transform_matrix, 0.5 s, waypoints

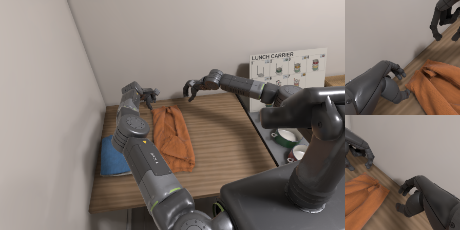R 723 -20 92, 10 26 -96, 98 12 14, 26, tips 15 26 124, 24 67 125, 7 68 125, -10 40 66, -22 39 60. L 756 175 71, 5 -16 -99, -90 43 -11, 36, tips 15 -22 124, 24 -72 126, 6 -72 125, -10 -40 66, -21 -39 59. Base. Camera -56 278 764, 70 -18 -69, -29 -96 -4
right matrix: -0.150 0.983 0.104 0.723 0.959 0.120 0.256 -0.020 0.239 0.138 -0.961 0.092; gripper: 0.026; thumb: 0.015 0.026 0.124; index: 0.024 0.067 0.125; middle: 0.007 0.068 0.125; ring: -0.010 0.040 0.066; little: -0.022 0.039 0.060
left matrix: -0.438 -0.898 0.049 0.756 -0.891 0.426 -0.155 0.175 0.119 -0.112 -0.987 0.071; gripper: 0.036; thumb: 0.015 -0.022 0.124; index: 0.024 -0.072 0.126; middle: 0.006 -0.072 0.125; ring: -0.010 -0.040 0.066; little: -0.021 -0.039 0.059
base: 0.000 0.000 0.000

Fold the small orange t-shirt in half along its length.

right matrix: -0.156 0.984 0.082 0.736 0.964 0.134 0.228 0.015 0.213 0.115 -0.970 0.089; gripper: 0.030; thumb: 0.015 0.024 0.124; index: 0.024 0.069 0.125; middle: 0.007 0.069 0.125; little: -0.021 0.039 0.060
left matrix: -0.450 -0.893 0.027 0.758 -0.885 0.441 -0.151 0.173 0.123 -0.092 -0.988 0.079; gripper: 0.024; thumb: 0.015 -0.025 0.124; index: 0.024 -0.068 0.126; middle: 0.006 -0.071 0.126; ring: -0.011 -0.040 0.066; little: -0.020 -0.039 0.059
